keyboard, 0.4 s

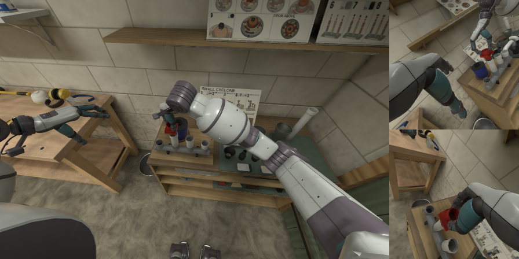R -120 476 449, 0 100 0, -52 0 85, 38, tips 21 29 153, 31 88 155, 6 87 154. L -435 420 373, 24 91 34, -54 41 -74, 119, tips 21 14 152, 30 -130 154, 6 -130 154. Base. Camera 754, 0 75 66, 100 0 0

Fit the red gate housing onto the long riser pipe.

R> d2 f16 w1 j1 x15
